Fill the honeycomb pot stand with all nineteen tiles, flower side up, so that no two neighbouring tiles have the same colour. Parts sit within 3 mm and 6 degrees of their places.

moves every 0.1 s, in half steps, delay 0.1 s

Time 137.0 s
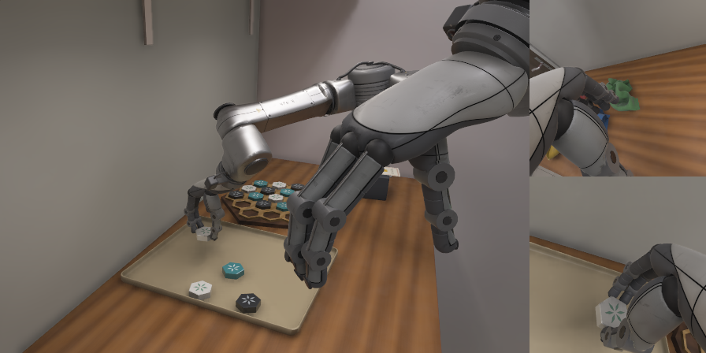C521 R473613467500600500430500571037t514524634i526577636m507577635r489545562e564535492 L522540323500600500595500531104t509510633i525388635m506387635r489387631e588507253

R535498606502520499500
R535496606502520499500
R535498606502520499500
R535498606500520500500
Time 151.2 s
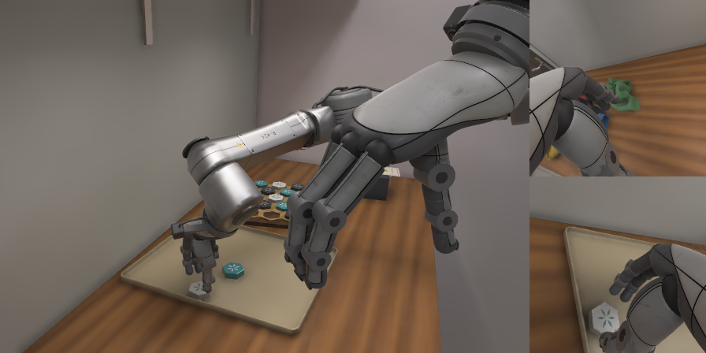C521 R474618423500600500454500589049t513518634i526583636m507583635r489543571e545546462 L522540323500600500595500532104t509510633i525388635m506387635r489387631e588507253

R503522500t500502500i500497500m500498500
R504514499t501505500i500494500m500495500
R504506499m500495500
R502500499t501504500i500494500m500495500
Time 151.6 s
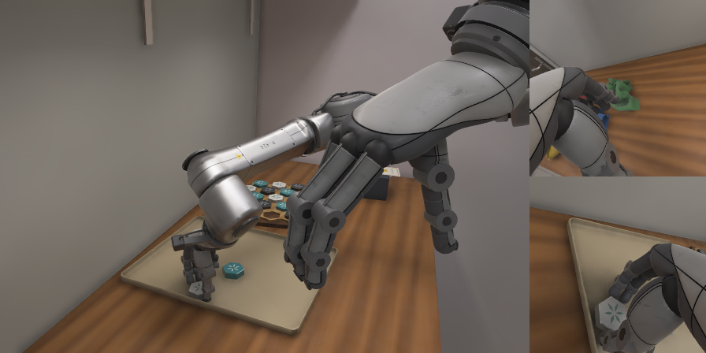C521 R474622423500600500454500589040t514522634i526578636m507579635r489543571e545548461 L522540323500600500595500532104t509510633i525388635m506387635r489387631e588507253

Rt501504500i500494500m500495500
Rt500499500i499499500m500495500
Rt500502499i499498499m500499499
Rt501508499i499496499m500498499r500500498
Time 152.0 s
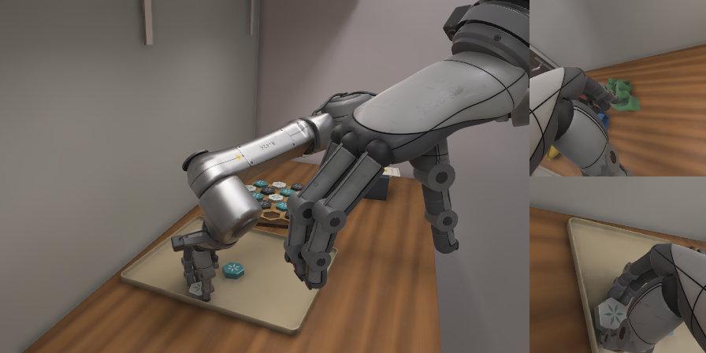C521 R474622423500600500454500589038t514521634i526575636m507575636r489543571e545548461 L522540323500600500595500532104t509510633i525388635m506387635r489387631e588507253

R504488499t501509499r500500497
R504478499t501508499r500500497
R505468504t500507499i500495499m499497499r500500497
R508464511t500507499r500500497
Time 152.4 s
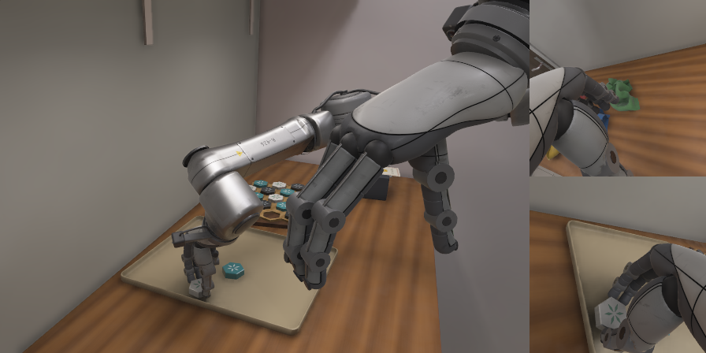C521 R474619424500600500454500589037t514523634i526575636m507576635r490543567e545546462 L522540323500600500595500532104t509510633i525388635m506387635r489387631e588507253

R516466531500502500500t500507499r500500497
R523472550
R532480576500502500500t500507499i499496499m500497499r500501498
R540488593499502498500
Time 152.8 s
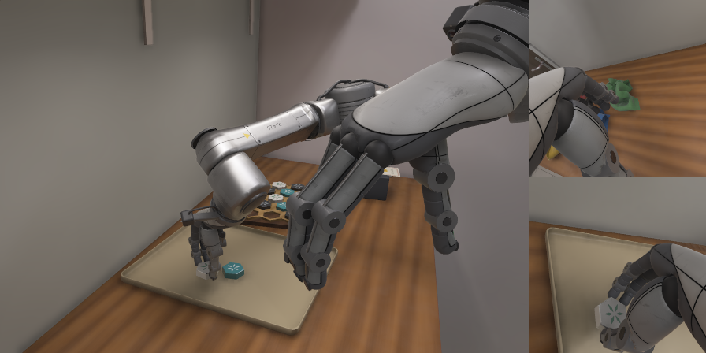C521 R478613433499600500455499589037t514523634i526575636m506576635r490544564e549541472 L522540323500600500595500531104t509510633i525388635m506387635r489387631e588507253

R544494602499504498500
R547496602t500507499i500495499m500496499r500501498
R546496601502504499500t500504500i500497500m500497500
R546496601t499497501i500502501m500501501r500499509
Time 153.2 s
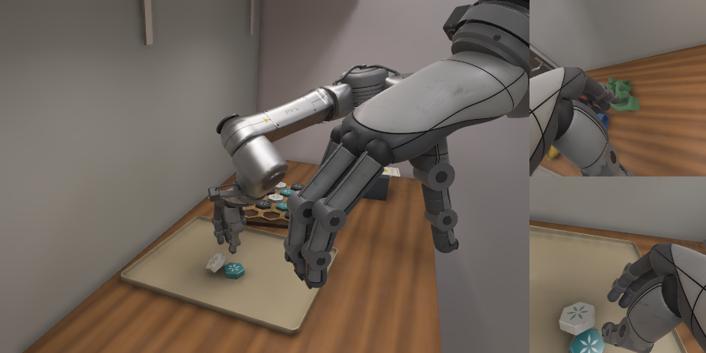C521 R488613455500600500457500590025t515530633i525570635m506572634r489545562e560535488 L523539323500600500595500531104t509510633i525388635m506387635r489387631e588507253

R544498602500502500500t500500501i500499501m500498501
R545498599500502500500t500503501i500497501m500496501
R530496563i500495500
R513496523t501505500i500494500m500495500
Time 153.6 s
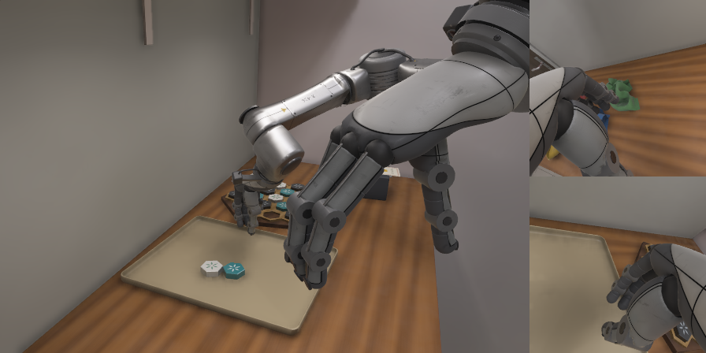C521 R496613474500600500458500591020t515531635i525568636m506569636r490544572e571528499 L523539324500600500595500531104t509510633i525388635m506387635r489387631e588507253

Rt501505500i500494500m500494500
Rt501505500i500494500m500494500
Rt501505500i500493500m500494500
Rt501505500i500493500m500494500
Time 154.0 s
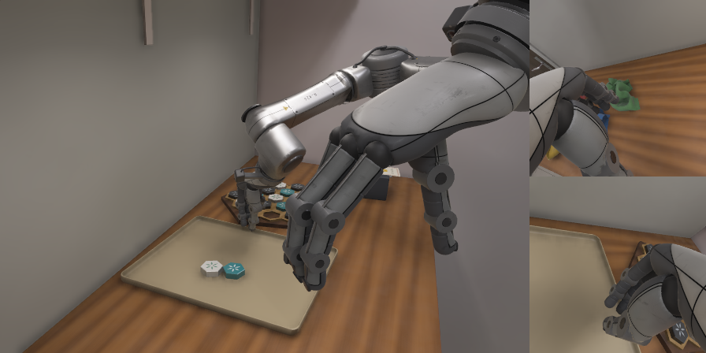C521 R495613474500600500458500591007t516537635i526560636m506561636r490544572e571528499 L522540323500600500595500532104t509510633i525388635m506387635r489387631e588507253

Rt501505500m500494500
Rt500501500i500501499m500501499
R497498490t499496500i500509500m500507500
R491498479500502500500t499492500i500512500m500511500
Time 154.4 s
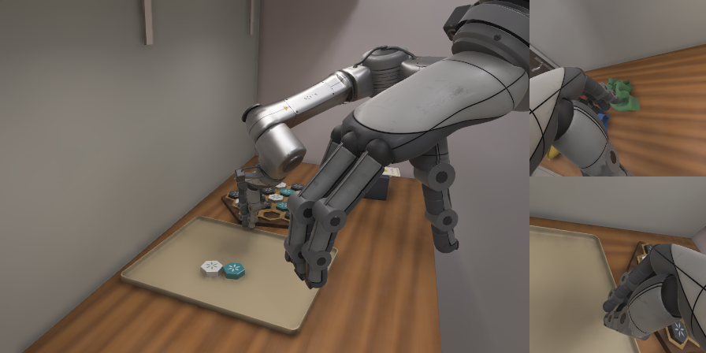C521 R495613473500600500459500591004t517540635i525559636m506560635r490544572e570528499 L523539323500600500595500531104t509510633i525388635m506387635r489387631e588507253

R484500469500504500500t498490500i500512500m500511500
R481500462500506500500t498489500i500511500m500511500
R480502457500506500500t498489500i500511500m500511500
R479500456501506502500t498489500i500511500m500511500
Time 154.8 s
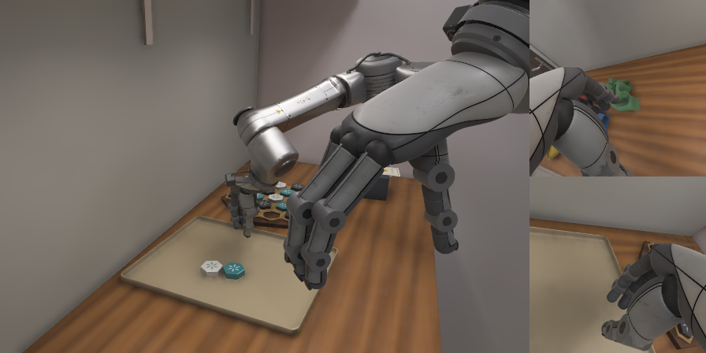C521 R491613466501600500462500592032t515527635i525575636m507575635r490544572e565532494 L522540323500600500595500532104t509510633i525388635m506387635r489387631e588507253

R479500456501504502500
R477500457500504500500i500504500
R479502456500504500500
R479502456500504500500
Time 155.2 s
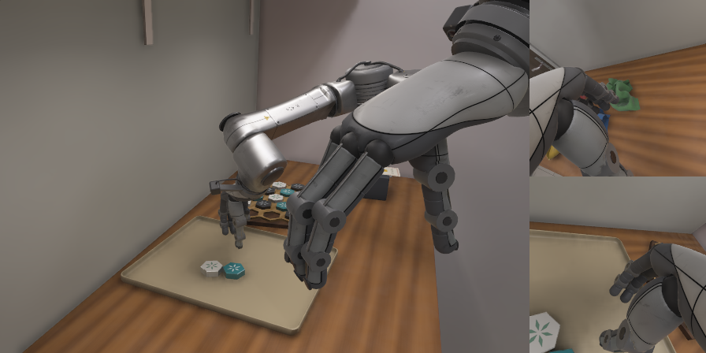C521 R486614457501600500465500594046t513520635i525582636m507582635r490544572e559536487 L522540323500600500595500532104t509510633i525388635m506387635r489387631e588507253

R479500456500506500500
R477500457
R477500457500504503500
R479500459500504503500
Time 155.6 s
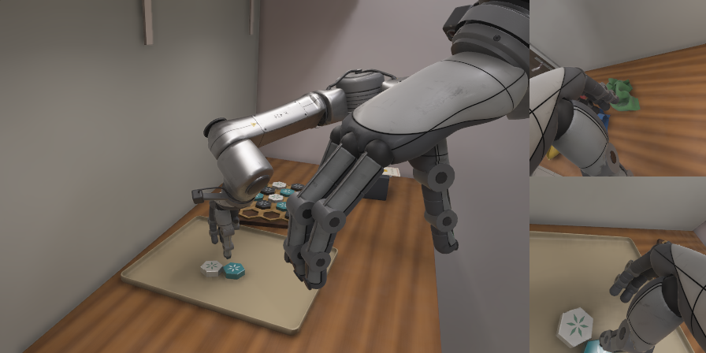C521 R481615448501600500468500595046t513519635i525582636m507582635r490544572e553540478 L522540323500600500595500532104t509510633i525388635m506387635r489387631e588507253

R482500463501506502500
R488500471
R495498484500502500500
hold
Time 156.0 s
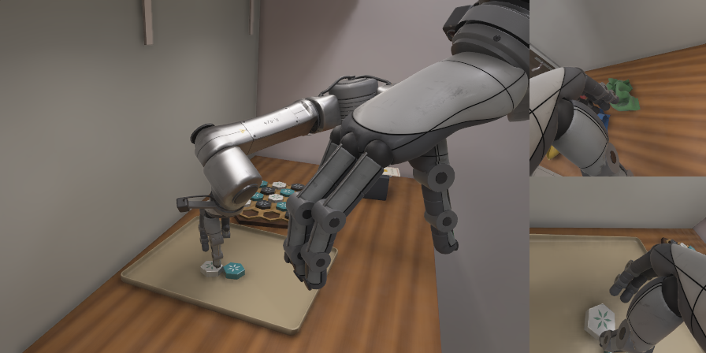C521 R477615442500600500471500596046t513519635i525582636m507582635r490544572e549541472 L522540323500600500595500532104t509510633i525388635m506387635r489387631e588507253

hold
R503498500
hold
R502508499
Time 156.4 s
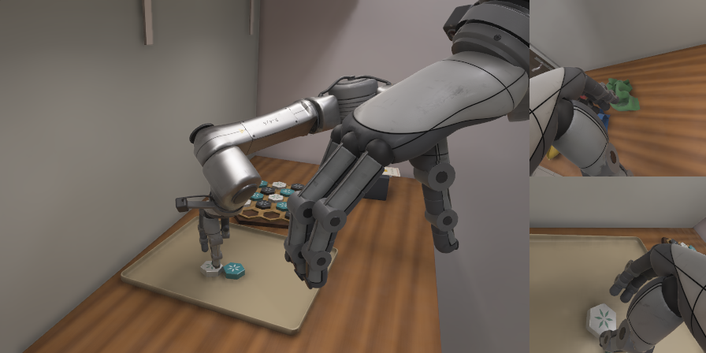C521 R477615443500600500471500596046t513519635i525582636m507582635r490544572e549541472 L523539323500600500595500531104t509510633i525388635m506387635r489387631e588507253

R502522499
R503528498
R503522498t501504500i500498500m500499500
R502514499t501507500i500495500m500495500
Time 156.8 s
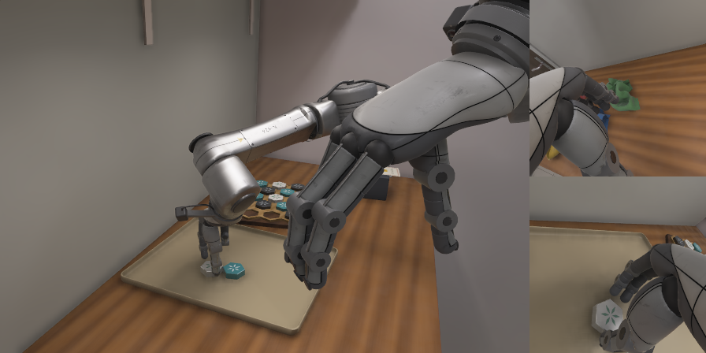C521 R477621442501600500471500596045t514520635i525582636m507582635r490544572e549544471 L522540323500600500595500532104t509510633i525388635m506387635r489387631e588507253

R503506500t501507500i500494500
Rt500502500i500498500m500495500 L503498498
Ri500500499m500495500
R502500499t500502499i500498499m500500499
Rt501508498i500495499m500499499r500500499
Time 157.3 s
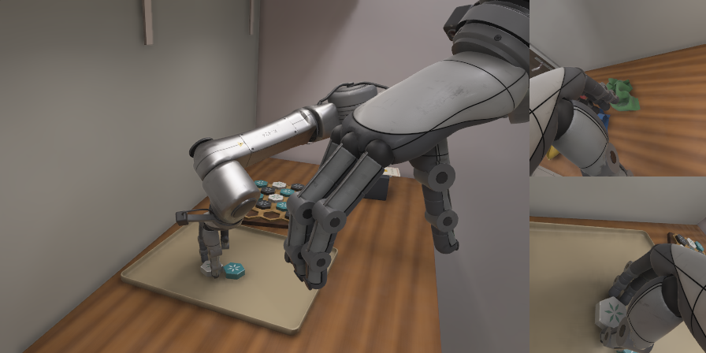C521 R477622443500600500471500596039t514523635i526579635m507576636r490544572e549545471 L522540323500600500595500532104t509510633i525388635m506387635r489387631e588507253

R503498498t501511498i499494500m500498499r500500497
R503490498t501510499m500497500
R504480499t501509498r500500497
R504470502t501508499m500496499r500500497
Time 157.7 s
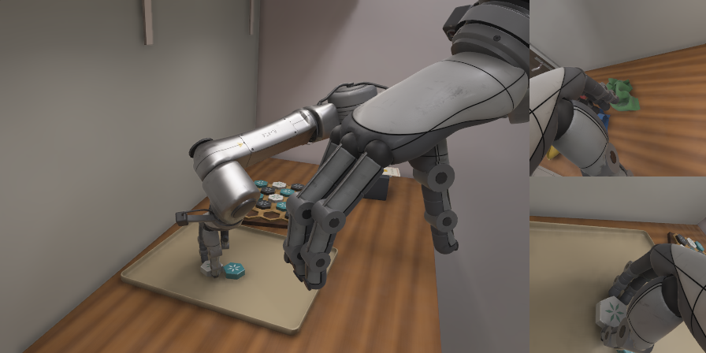C521 R477621442500600500471500596037t514525634i526579636m507577635r490544569e549544471 L522540323500600500595500532104t509510633i525388635m506387635r489387631e588507253

R506464508500498500500t501508499r500500497
R514464525500496500500
R525470546500494500500t501509498r500500497
R537480565500492500500
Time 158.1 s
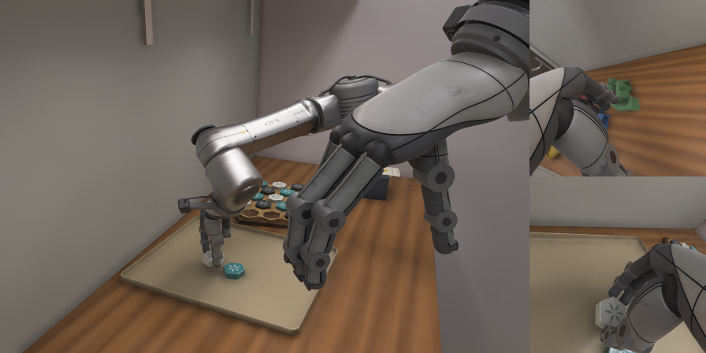C521 R479615446500600500469500595037t514524635i525578636m507577635r490544566e552539478 L522540323500600500595500531104t509510633i525388635m506387635r489387631e588507253

R543486580500492500500
R545492586500492500500t500509499i500495499r500501498e552476566
R545496586500492500500
R545498586500492500500
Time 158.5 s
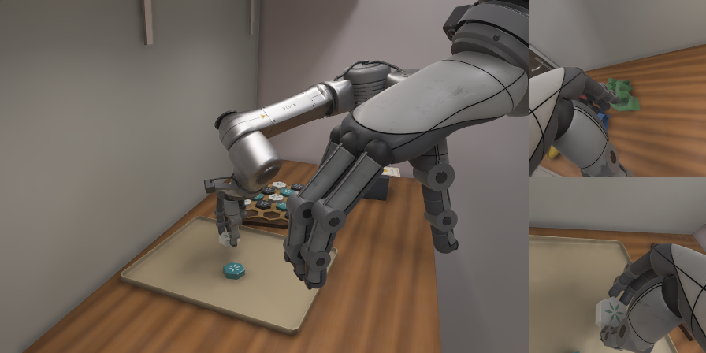C521 R487613463500600500463500593037t514524634i526578636m507577635r490544563e563533492 L522540323500600500595500531104t509510633i525388635m506387635r489387631e588507253

R545496586500492500500
R548496587500492500500
R546496588500492500500
R545498586499494498500
